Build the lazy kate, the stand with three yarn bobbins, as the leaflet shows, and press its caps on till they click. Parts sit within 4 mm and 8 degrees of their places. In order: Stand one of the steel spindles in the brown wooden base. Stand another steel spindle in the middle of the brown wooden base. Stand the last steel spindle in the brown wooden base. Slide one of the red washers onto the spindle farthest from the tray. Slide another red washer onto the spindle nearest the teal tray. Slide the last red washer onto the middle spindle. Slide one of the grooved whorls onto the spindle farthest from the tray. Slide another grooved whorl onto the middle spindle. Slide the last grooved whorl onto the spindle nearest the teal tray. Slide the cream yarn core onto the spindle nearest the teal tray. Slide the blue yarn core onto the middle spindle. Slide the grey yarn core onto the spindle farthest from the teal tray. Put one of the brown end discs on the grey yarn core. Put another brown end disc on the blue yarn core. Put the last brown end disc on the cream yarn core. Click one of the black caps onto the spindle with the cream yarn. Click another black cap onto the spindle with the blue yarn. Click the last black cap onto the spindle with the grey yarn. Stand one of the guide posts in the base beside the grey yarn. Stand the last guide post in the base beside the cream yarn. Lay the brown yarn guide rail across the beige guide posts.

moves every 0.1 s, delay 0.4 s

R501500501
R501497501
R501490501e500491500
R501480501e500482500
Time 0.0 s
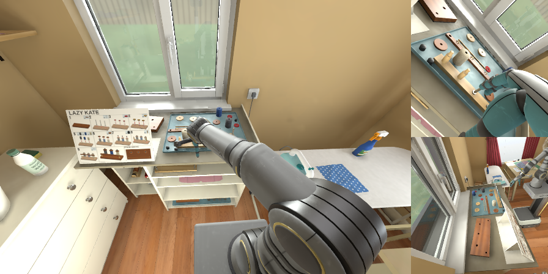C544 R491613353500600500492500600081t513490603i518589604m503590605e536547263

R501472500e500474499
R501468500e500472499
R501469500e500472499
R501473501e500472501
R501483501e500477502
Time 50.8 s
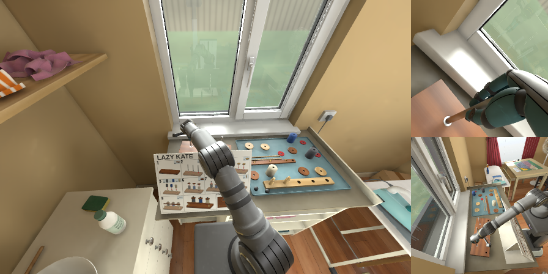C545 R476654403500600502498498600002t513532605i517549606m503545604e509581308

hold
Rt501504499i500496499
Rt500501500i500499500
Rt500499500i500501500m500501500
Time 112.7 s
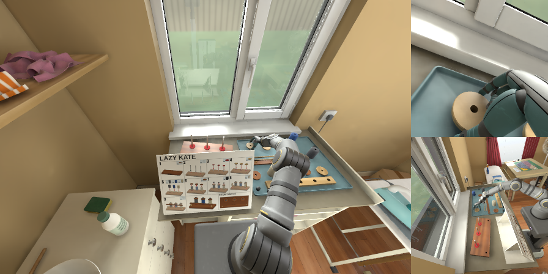C544 R578675407463593507518500598045t513500605i513578606m505537562e570594314

Rt500503500i500496500
Ri500496500
Rt500498500i500501500
Rt500503500i500496500m500500499
Rt500508500i500492500m500500497
Rt500512500i501488499
Rm500500497
Rt500513499i501488498m500500497
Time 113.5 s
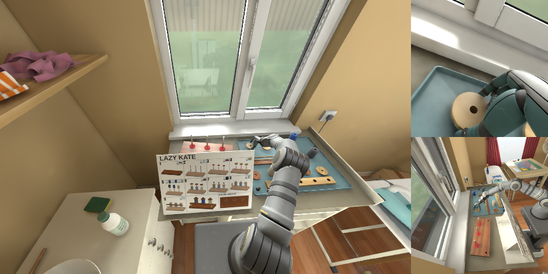C544 R578675407463593507518500598037t513504605i513571606m505537562e570594314

Rt501513499i501488499
Rm500500497
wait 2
R500488500m500500498
R500474500
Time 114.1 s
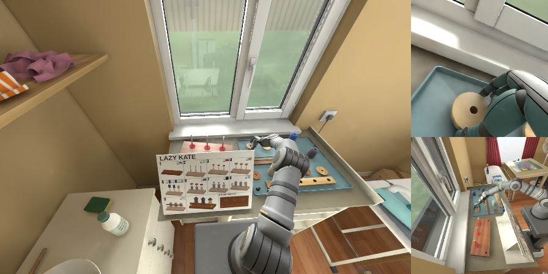C544 R578675407463593507518500598035t513506605i513569605m505537557e570594314

R499456500
R497445500m500501498
R490440500
R479440499500499500500
R464449499500497500500
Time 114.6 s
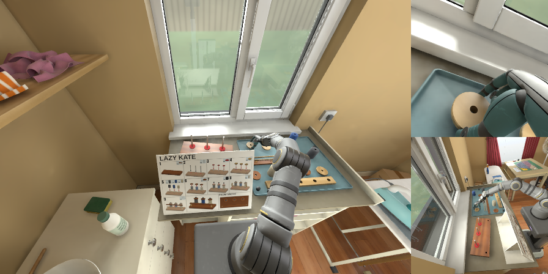C544 R578672407463593507518500598035t513506605i513570605m505537555e569592313

R451460499500494500500
R441470499500493500500
R437477499499492500500
R435480498499492500500
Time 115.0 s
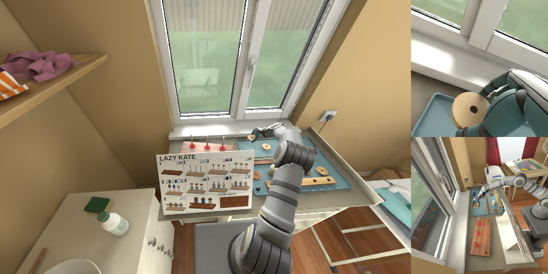C544 R575653407463593507518500598035t513506605i513570605m505538553e565581310

R435481498500493501500
R435481498500493501500
R435481499500493500500
R434481499500492500500
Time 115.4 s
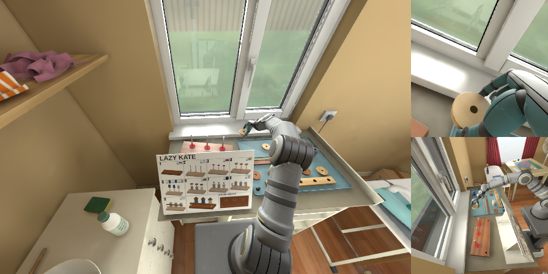C544 R558642407463593505511500599035t513506605i513570605m505538553e557572307

R434481499500492500500
R435481498500493500500
R435481499500493500500
R435481499500493500500
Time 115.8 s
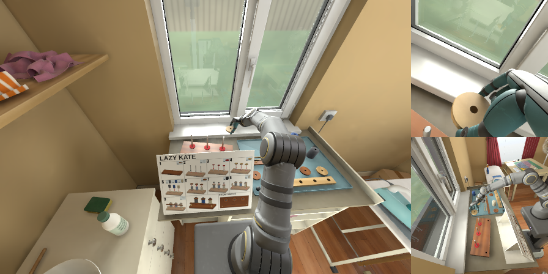C544 R536635406463593501503500600035t513506605i513570605m505538553e548568305

R435482499500493501500
R437487499500493501500
R442495499500493501500
R458509499
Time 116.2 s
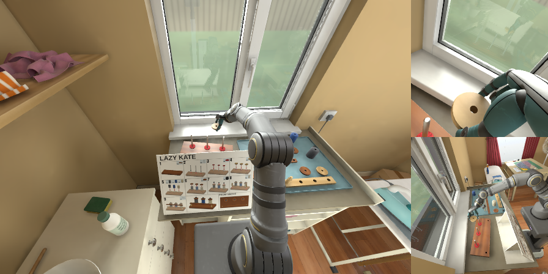C544 R514629405463593498495500600035t513506605i513570605m505538553e540566305

R475519499
R490518499
hold
hold
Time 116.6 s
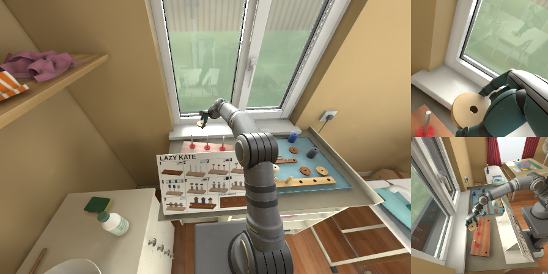C544 R493625405463593495487500599035t513506605i513570605m505538553e532568306

hold
hold
hold
hold
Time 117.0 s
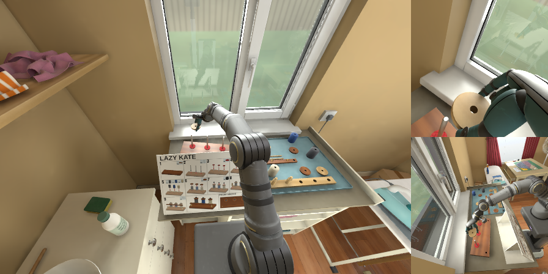C544 R486630404463593494484500599035t513506605i513570605m505538553e530570308

hold
R502500500
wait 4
R494506499501500499500
R488512498
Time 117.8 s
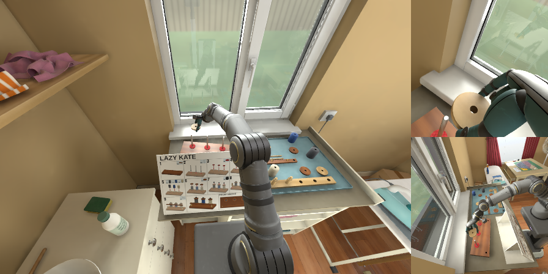C544 R487630404463593494484500599035t513506605i513570605m505538553e530570308

R482519496
R480520496501500500500
R484519496501500500500
R490516497
R495514499
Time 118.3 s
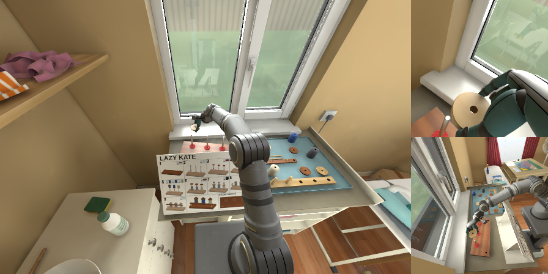C544 R485632404463593495485500599035t513506605i513570605m505538553e529570308

R499512500
R500508500
R501504500
hold
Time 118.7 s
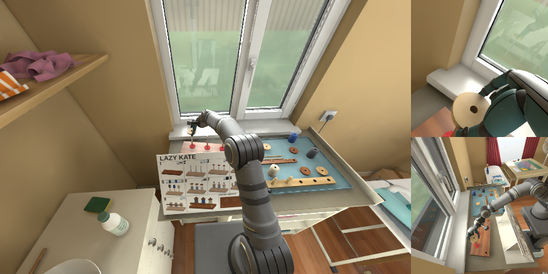C544 R480638403464593496485499599035t513506605i513570605m505538553e527572309

hold
hold
R501513500
R501527500
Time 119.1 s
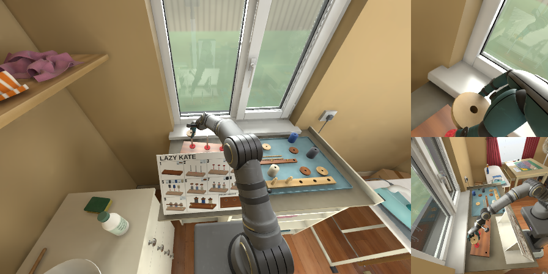C544 R479642403463593496485499599035t513506605i513570605m505538553e526573310

R501542500
R500547500
R501548500
R501545500t502512500
R501536500
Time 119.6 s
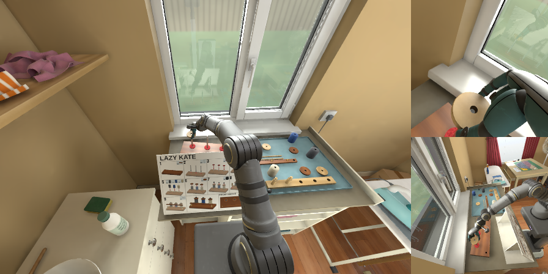C544 R479645403464593496485499599035t513506605i513570605m505538553e527574311

R501526499
R501514499
hold
hold
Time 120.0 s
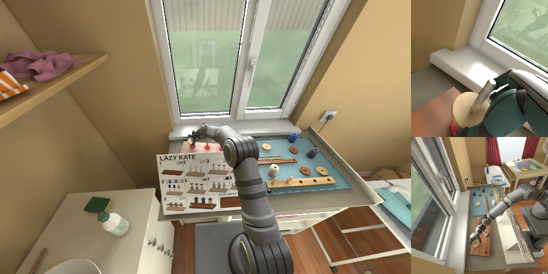C544 R479661403464593495485499599035t513506605i513570605m505538553e528581315

hold
Rt500506500i500494500
Rt499500500i500499500
Rt500499500i500501500
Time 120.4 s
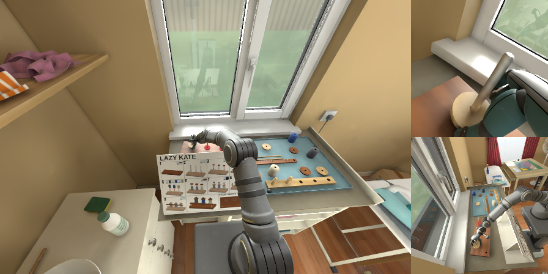C544 R479668403463593496485498599036t514506605i513569605m505538553e528585318

Rt500498500i500501500
Rt500498500i500502500
Rt500497500i500503500
Rt500496500i500504500
Rt499498500i500505500m500499503
Rt499500500m500500505
Rt499501500m500500505
Rm500500505
Rm500499504
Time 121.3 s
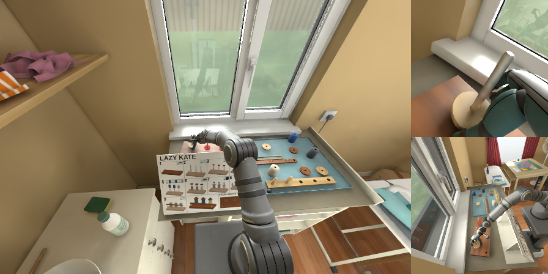C544 R479668403464593496485499599043t514501605i513575606m505538553e528585318

Rm500499504
hold
hold
R500488500
